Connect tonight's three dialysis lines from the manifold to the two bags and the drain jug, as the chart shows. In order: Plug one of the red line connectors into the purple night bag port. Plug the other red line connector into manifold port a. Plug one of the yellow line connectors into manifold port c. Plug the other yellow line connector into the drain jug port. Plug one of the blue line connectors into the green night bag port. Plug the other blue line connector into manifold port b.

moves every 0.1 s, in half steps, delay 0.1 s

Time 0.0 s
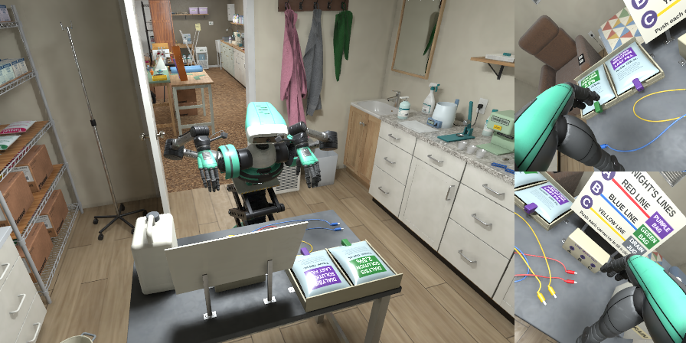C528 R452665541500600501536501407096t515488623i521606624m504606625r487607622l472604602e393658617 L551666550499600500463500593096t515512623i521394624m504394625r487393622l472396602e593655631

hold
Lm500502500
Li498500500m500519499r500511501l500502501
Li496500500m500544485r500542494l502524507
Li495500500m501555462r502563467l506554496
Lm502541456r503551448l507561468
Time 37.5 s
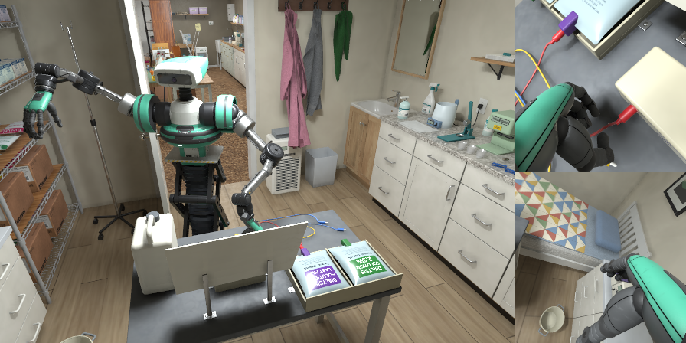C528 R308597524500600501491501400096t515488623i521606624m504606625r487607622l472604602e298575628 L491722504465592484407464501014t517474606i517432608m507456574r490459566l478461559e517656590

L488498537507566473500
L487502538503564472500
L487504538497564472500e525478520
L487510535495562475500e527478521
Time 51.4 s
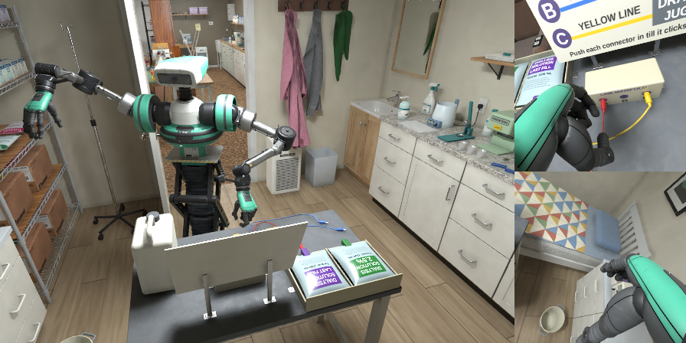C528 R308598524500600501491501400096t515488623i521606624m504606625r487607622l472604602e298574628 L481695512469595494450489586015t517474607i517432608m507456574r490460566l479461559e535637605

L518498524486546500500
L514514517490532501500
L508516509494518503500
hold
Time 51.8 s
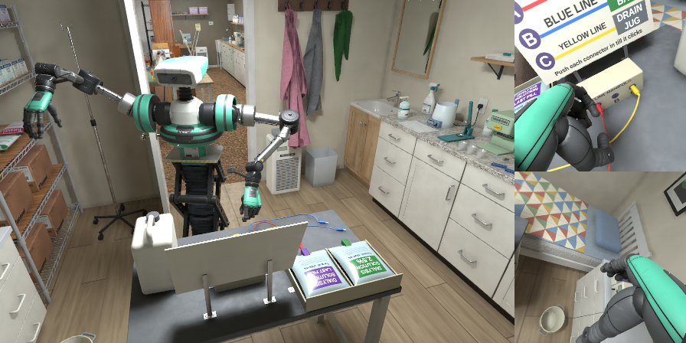C528 R308597524500600501491501400096t515488623i521606624m504606625r487607622l472604602e298574628 L485695518469595494481500598015t517474607i517432608m507456574r490460566l479461559e540622613

hold
hold
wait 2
L503500500
hold
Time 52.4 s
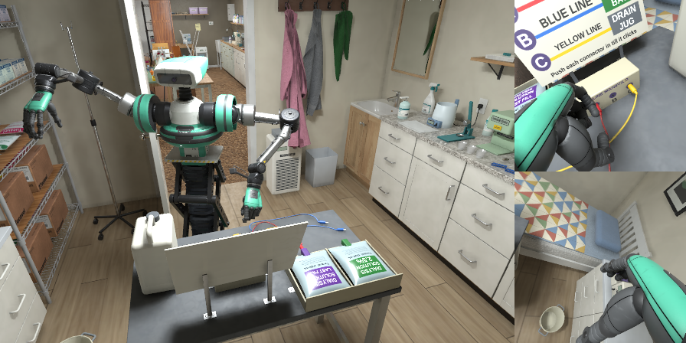C528 R308598524500600501491501400096t515488623i521606624m504606625r487607622l472604602e298574628 L485696518468594494484500599015t517474607i517432608m507456574r490460566l479461559e540621613

hold
hold
B499497504
B495488515
B491478529
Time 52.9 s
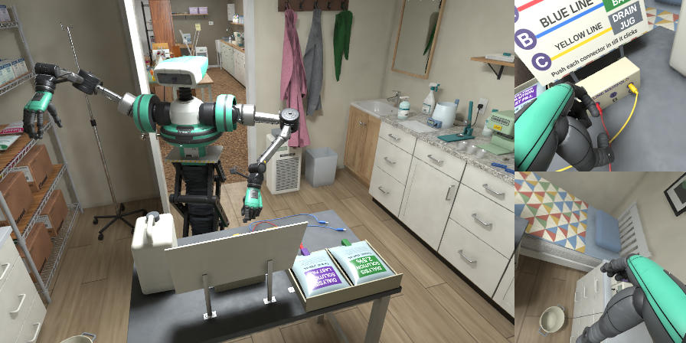C528 R309597524500600501491501400096t515488623i521606624m504606625r487607622l472604602e298574628 L486696519468594494484500599015t517474607i517432608m507456574r490460566l479461559e540621614

B488469540
B487465546
B487465546
B488470540
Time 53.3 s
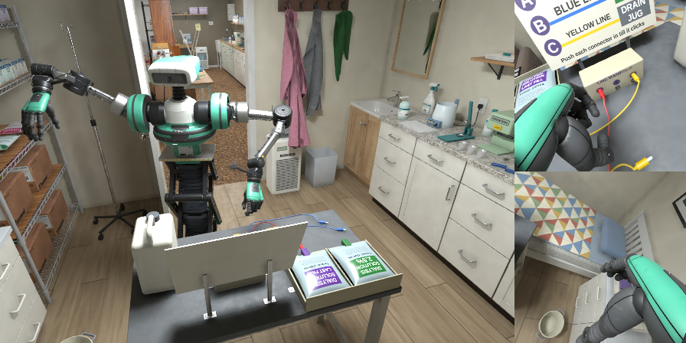C528 R310597519500600501502501400096t515488623i521606624m504606625r487607622l472604602e288574621 L486696533468594491473500596015t517474607i517432608m507456574r490460566l479461559e530621633

B491478529
B496489515
hold
hold
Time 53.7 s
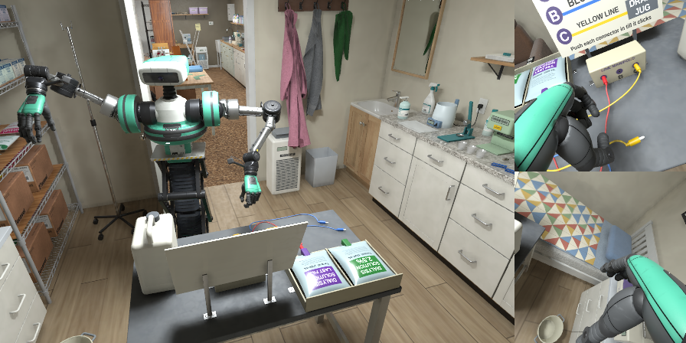C528 R310598515500600501510501401096t515488623i521606624m504606625r487607622l472604602e281574614 L485695544470595488465501594015t517474607i517432608m507456574r490460566l479461559e521621647

hold
hold
hold
hold
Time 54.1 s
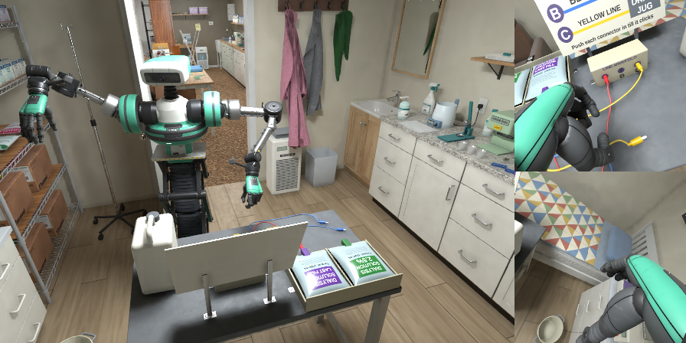C528 R312597514500600501510501401096t515488623i521606624m504606625r487607622l472604602e281574614 L486696544469594488465500594015t517474607i517432608m507456574r490460566l479461559e521621647

hold
hold
hold
hold
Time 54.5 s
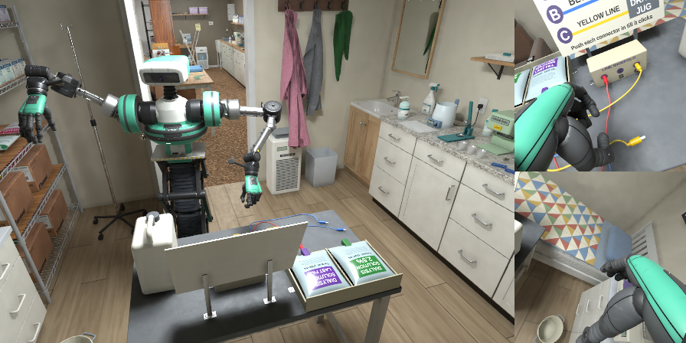C528 R311598515500600501510501401096t515488623i521606624m504606625r487607622l472604602e281574614 L486696544469594488465500594015t517474607i517432608m507456574r490460566l479461559e521621647

L499526501
L497558503
L497588503
L500602503500498500500
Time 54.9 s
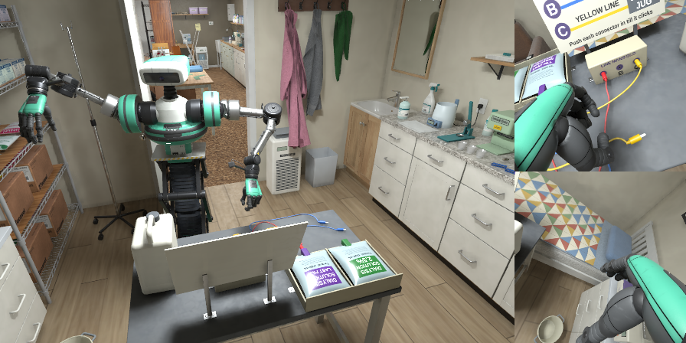C528 R311598515500600501510501401096t515488623i521606624m504606625r487607622l472604602e281574614 L486702544469595488465500594015t517474607i517432608m507456574r490460566l479461559e520625646

L501604504
L500594503
L497576503500498500500
L499556501
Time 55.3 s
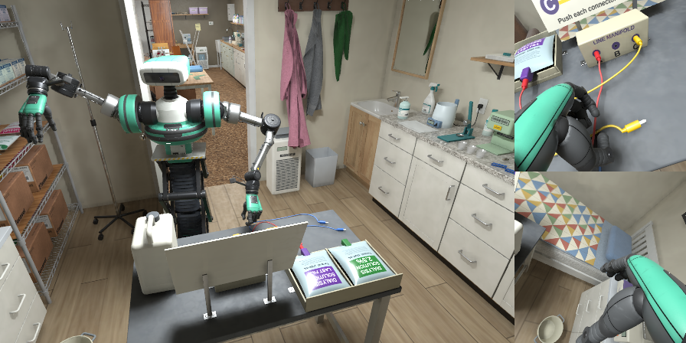C528 R311598515500600501510501401096t515488623i521606624m504606625r487607622l472604602e281574614 L486723544469594489465500594015t517474607i517432608m507456574r490460566l479461559e517639645

L499530501
hold
hold
hold
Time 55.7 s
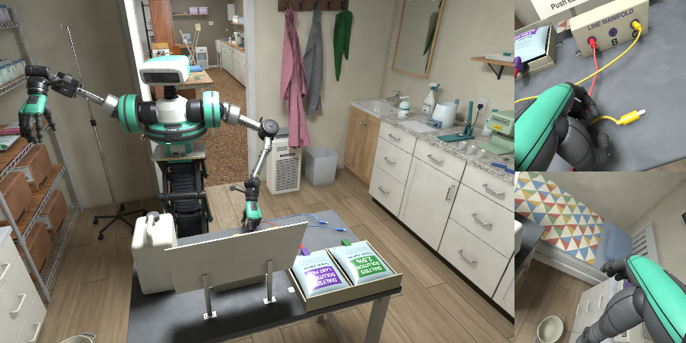C528 R311598515500600501510501401096t515488623i521606624m504606625r487607622l472604602e281574614 L486731545469594488464500593015t517474607i517432608m507456574r490460566l479461559e515645644

Rt505503501i500503499
Rt534524502i501513494m500508499r500503499
Rt557554489i503522488m500522494r499512496l498504497
Rt553580469i505532477m500535486r497525488l494507495
Rt515588454i504525479m500532484r496528484l491513489
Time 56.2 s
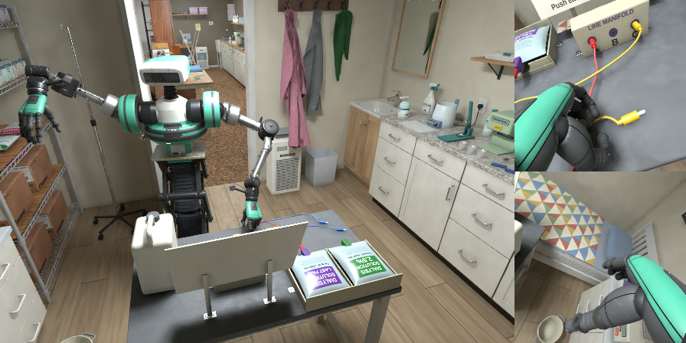C528 R311598515500600501510501401091t549510624i522617619m504616624r487611620l472605602e281574614 L486731545469594488464500593015t517474607i517432608m507456574r490460566l479461559e515645644

Rt485566461i503515486m501521486r497519486l490516486
Rm501512489r498510491l494511489
Rt489511492i501503496m500507493r499507493l497506493
Rt493504498i500503496m500504496r499506493l499503496
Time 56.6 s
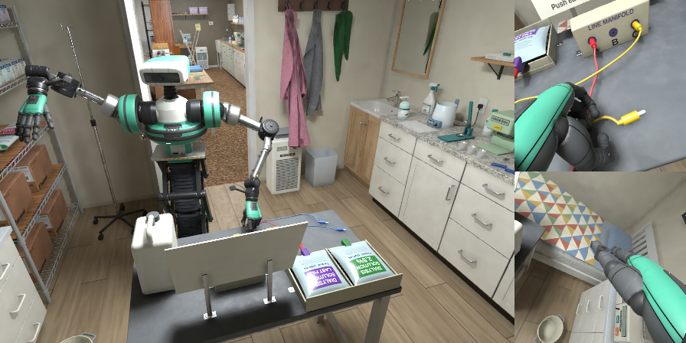C528 R311598515500600501510501401030t562599577i526640601m505649606r483638604l462618591e281574614 L486731545469594488464500593015t517474607i517432608m507456574r490460566l479461559e515645644

R499502501t496503499l498505494
R494512503l499504495
R484530504501500501500t499501500
R474550508503502503500e475536505
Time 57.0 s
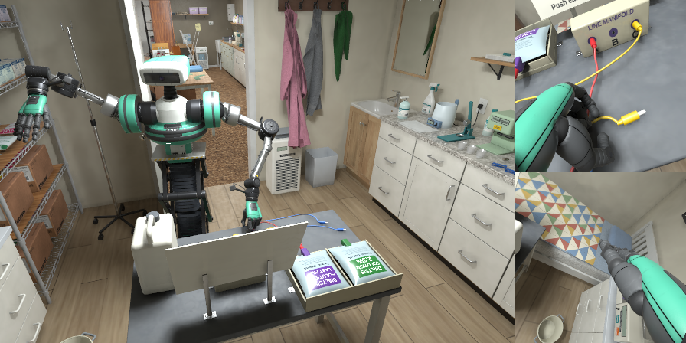C528 R311599515500600501510501401028t556604574i526640601m504653602r483644597l461621588e280575615 L486731545469594488464500593015t517474607i517432608m507456574r490460566l479461559e515644644

R469572514504502501500t501499500r500500501l499502497e465554507
R472588520504500501500t499500500e460568511
R480600523503496503500e460580514
R493608524500494503500e462594512
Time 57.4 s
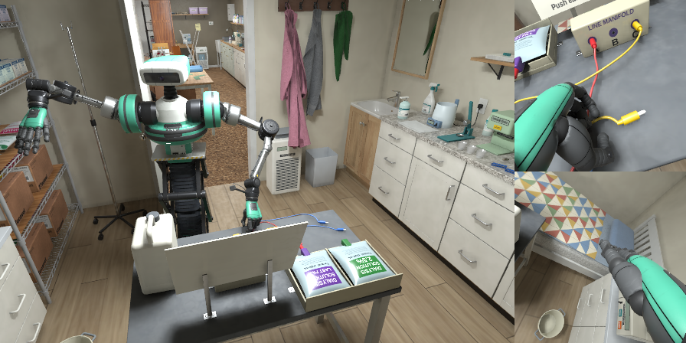C528 R305613518498600503510503401028t556604574i526640601m504653602r482645597l461620589e273586617 L486731545469594488464500593015t517474607i517432608m507456574r490460566l479461559e515644644

R508608526499494501500e467602513
R525600526496492501500
R542590526493490499500r500500499
R555574524489488497500
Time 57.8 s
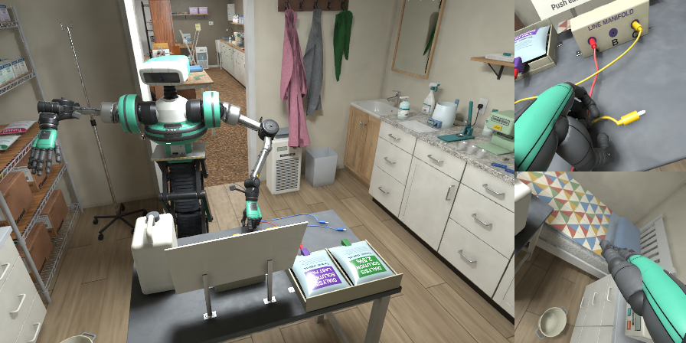C528 R306635523497600502514502401028t555604574i526640601m504653602r483644598l460620589e266607619 L486731545469594488464500593015t517474607i517432608m507456574r490460566l479461559e515645644

R561558522487488496500
R562542520486490494500r500501500e508592506
R558528519486492494500e513586504
R548514514486494494500e514566503
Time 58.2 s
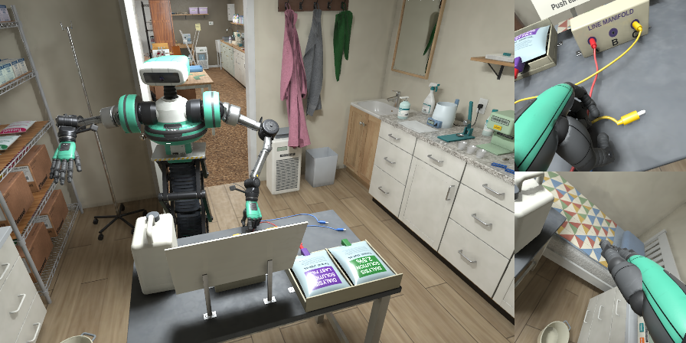C528 R319648527500600492522492403028t555604574i526641601m504653602r482645597l460620589e266628621 L486730545469594488464500593015t517474607i517432608m507456574r490460566l479461559e515644644

R534508509490494496500e510540501
R520504506e506522500
hold
hold
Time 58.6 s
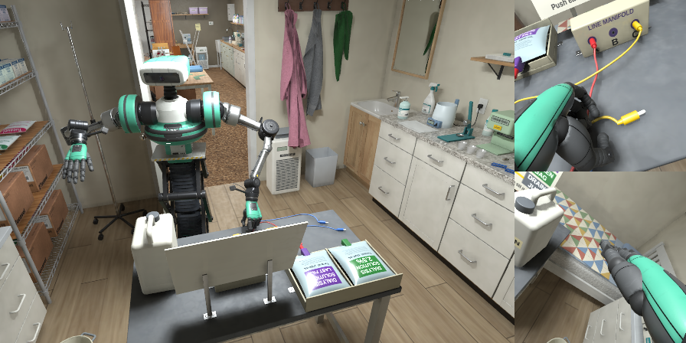C528 R327650529504599485526484405028t555604574i526641601m504653602r482645597l460620588e269638621 L486731545469594488464500593015t517474607i517432608m507456574r490460566l479461559e515645644

hold
hold
R500498500 L489500494
L476502487
L462506481499500499500
